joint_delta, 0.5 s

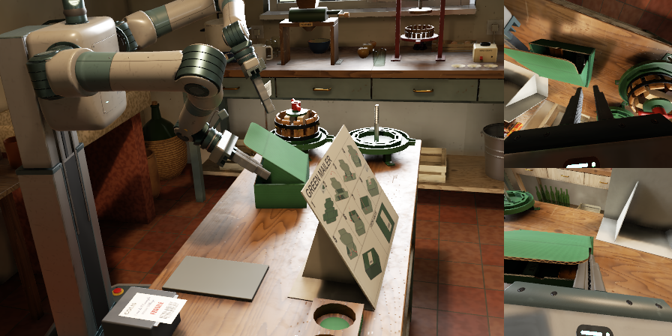R joints 96 17 -136 131 -163 90 139, 589 -104 108, 82 0 -58, -3 -100 -4, 2. L joints 109 43 -113 126 72 -61 106, 583 148 225, 39 -19 -90, -23 93 -29, 25. Torso joints 736. Base. Camera 785 -1559 747, -15 91 -39, 99 13 -7

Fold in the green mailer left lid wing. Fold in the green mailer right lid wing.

R498500499502495504502498 L407437617357792629521572 B500500500
